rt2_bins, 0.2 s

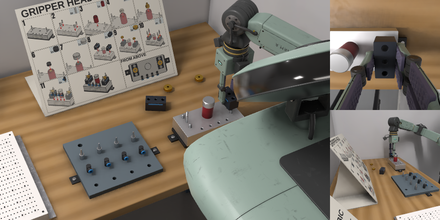R 620 -211 98, 0 0 -100, -1 -100 0, 30. Base. Camera -271 483 1070, 64 -36 -68, -47 -88 3

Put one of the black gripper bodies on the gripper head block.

0 128 128 124 128 128 128 254 128 128 128
